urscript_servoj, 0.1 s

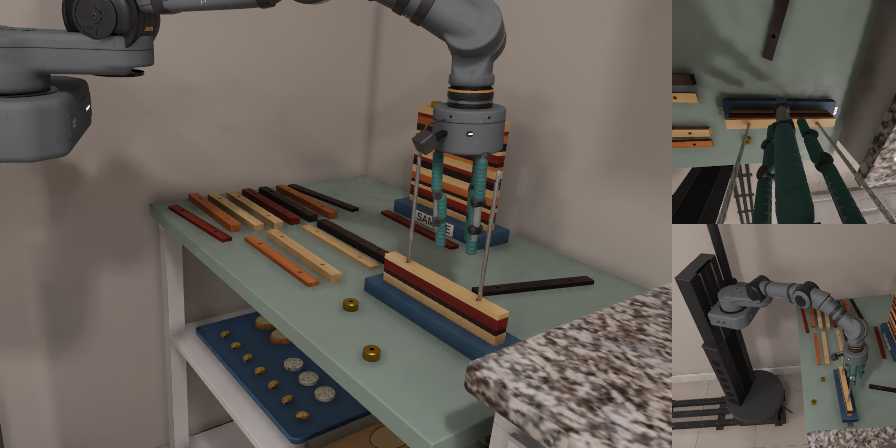R joints -6 25 68 48 -20 71 -106, 709 -154 128, 6 -2 -100, 92 -39 6, 44. Torso joints 839. Base. Camera 312 -924 442, 24 91 -34, 97 -23 5
servoj([-0.1114, 0.4444, 1.1838, 0.8372, -0.3459, 1.2463, -1.8490])
rq_move(168)
set_torso([0.839])
set_base([0.000, 0.000, 0.0000])

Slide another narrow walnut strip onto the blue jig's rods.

servoj([-0.1223, 0.4390, 1.1897, 0.8558, -0.3198, 1.1652, -1.9524])
set_base([0.000, 0.000, 0.0001])
